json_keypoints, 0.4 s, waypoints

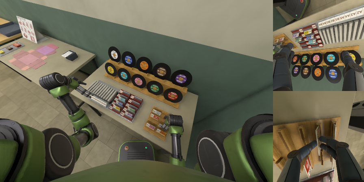R 285 -239 57, -17 20 -96, -84 48 25, 4, tips 0 -11 145, 12 10 147, -12 11 147. L 502 362 315, 16 -42 -89, 82 56 -12, 126, tips 0 75 145, 12 -74 147, -12 -74 147. Base. Camera 103 0 878, 56 -1 -83, -2 -100 0
{"right": {"points": [306.1, -262.7, 173.0, 295.5, -244.8, 54.2, 275.2, -233.1, 60.3], "thumb": [0.0, -10.9, 145.5], "index": [11.5, 10.2, 146.8], "middle": [-11.5, 10.7, 146.8]}, "left": {"points": [482.6, 412.6, 421.9, 561.6, 403.3, 306.1, 442.3, 320.9, 323.4], "thumb": [0.0, 75.2, 145.4], "index": [11.5, -74.1, 146.5], "middle": [-11.5, -74.1, 146.5]}, "base": [0.0, 0.0, 0.000]}

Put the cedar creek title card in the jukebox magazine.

{"right": {"points": [308.4, -264.2, 180.8, 296.1, -245.2, 62.6, 279.3, -235.6, 67.6], "thumb": [0.0, -6.3, 144.4], "index": [11.5, 5.8, 145.8], "middle": [-11.5, 6.0, 145.7]}, "left": {"points": [482.9, 412.5, 421.8, 561.9, 403.4, 306.0, 442.5, 320.9, 323.2]}, "base": [0.0, 0.2, 0.000]}
